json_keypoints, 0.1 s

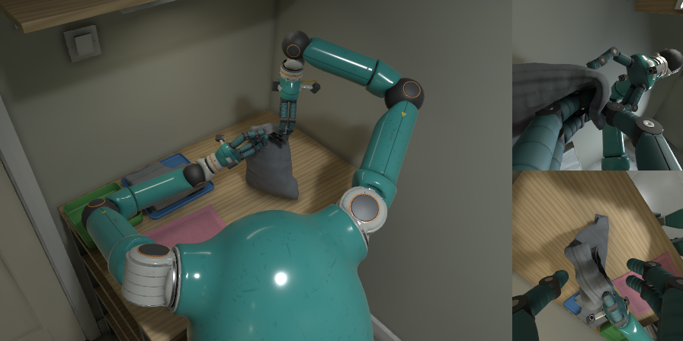R 469 -212 1100, 2 4 -100, -95 30 0, 71, tips 0 -45 145, 12 43 146, -12 43 146. L 478 -149 1056, -5 -87 49, -23 48 85, 0, tips 0 8 146, 12 -7 147, -12 -6 147. Base. Camera -436 239 1820, 68 -28 -67, -35 -94 4
{"right": {"points": [467.0, -216.9, 1220.3, 512.3, -225.8, 1100.6, 426.0, -198.3, 1100.2], "thumb": [0.0, -44.6, 145.1], "index": [11.5, 43.3, 146.5], "middle": [-11.5, 42.9, 146.4]}, "left": {"points": [483.4, -44.2, 998.1, 475.6, -144.1, 1064.9, 480.2, -153.8, 1048.0], "thumb": [0.0, 7.7, 146.0], "index": [11.5, -7.3, 147.2], "middle": [-11.5, -5.5, 147.1]}, "base": [0.0, 0.0, 0.000]}

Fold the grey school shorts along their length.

{"right": {"points": [467.6, -221.2, 1226.2, 512.9, -227.9, 1106.2, 426.0, -200.2, 1106.6], "thumb": [0.0, -44.6, 145.0], "index": [11.5, 43.6, 146.7], "middle": [-11.5, 43.0, 146.3]}, "left": {"points": [477.7, -42.2, 1009.8, 478.6, -146.1, 1070.7, 482.6, -154.5, 1053.1], "thumb": [0.0, -18.2, 131.0], "index": [11.5, 13.9, 136.8], "middle": [-11.5, 14.6, 137.0]}}
